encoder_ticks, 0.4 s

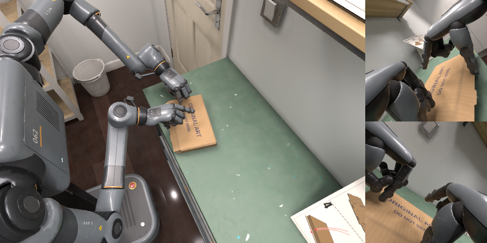R joints 12 7 -64 104 -55 -88 77, 479 36 59, 53 -13 -84, 81 -21 55, 70, tips 16 -12 122, 29 105 124, 6 44 75, -13 40 67. L joints 71 80 -107 116 41 17 29, 521 119 50, 20 -41 -89, -37 81 -45, 0, tips 23 -43 81, 23 -39 120, 6 -44 75, -13 -40 67. Torso joints 653. Base. Camera 368 -411 756, 14 53 -84, 93 -36 -6
2188,2133,1325,3230,1422,1046,2928,70,16,-12,122,29,105,124,6,44,75,-13,40,67,2857,2957,826,3369,2513,2238,2375,0,23,-43,81,23,-39,120,6,-44,75,-13,-40,67,653,0,0,2048

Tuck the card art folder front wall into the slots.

2189,2138,1321,3216,1415,1052,2943,76,18,-18,120,29,105,124,6,44,75,-13,40,67,3063,2737,643,3119,2444,2377,2580,0,23,-45,81,24,-46,123,6,-43,75,-13,-40,68,653,0,0,2048
